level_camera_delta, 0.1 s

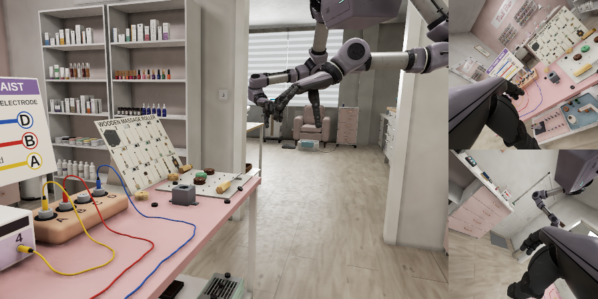R 225 143 1481, 1 87 -48, 51 -42 -75, 67, tips 15 6 125, 24 88 126, 5 88 125, -11 40 67, -27 38 60. L 201 78 886, -19 97 -15, 98 18 -13, 96, tips 15 12 123, 26 -105 124, 5 -106 125, -16 -106 122, -40 -102 103. Base. Camera 1141, 0 18 98, 100 -1 0

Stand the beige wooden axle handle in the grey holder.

R500500500t500500500i500500500m500500500r500500500l500500500 L500500500500500500500 B526510571
